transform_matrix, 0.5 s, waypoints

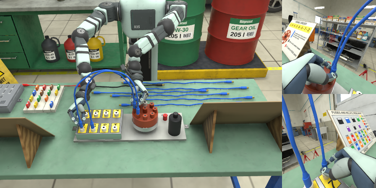R 793 -281 91, 75 38 -54, 50 -87 8, 3, tips 14 28 104, 13 49 106, 6 38 53, -8 36 47. L 733 -44 141, 77 -42 -49, -50 -87 -4, 2, tips 14 -30 104, 15 -51 105, 5 -38 52, -9 -37 47. Base. Camera 1554 -1 856, -78 -1 -63, 0 100 -2
right matrix: 0.440 0.495 0.749 0.793 0.327 -0.865 0.380 -0.281 0.836 0.078 -0.542 0.091; gripper: 0.003; thumb: 0.014 0.028 0.104; index: 0.013 0.049 0.106; middle: 0.006 0.038 0.053; ring: -0.008 0.036 0.047
left matrix: 0.407 -0.497 0.766 0.733 -0.271 -0.867 -0.418 -0.044 0.872 -0.037 -0.488 0.141; gripper: 0.002; thumb: 0.014 -0.030 0.104; index: 0.015 -0.051 0.105; middle: 0.005 -0.038 0.052; ring: -0.009 -0.037 0.047
base: 0.000 0.000 0.000

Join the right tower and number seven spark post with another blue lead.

right matrix: 0.459 0.506 0.730 0.788 0.340 -0.859 0.382 -0.277 0.821 0.073 -0.567 0.067; gripper: 0.000; thumb: 0.015 0.050 0.095; index: 0.018 0.026 0.095
left matrix: 0.428 -0.507 0.749 0.728 -0.280 -0.862 -0.423 -0.045 0.859 -0.029 -0.510 0.117; gripper: 0.000; thumb: 0.016 -0.053 0.094; index: 0.017 -0.029 0.096; ring: -0.009 -0.036 0.047
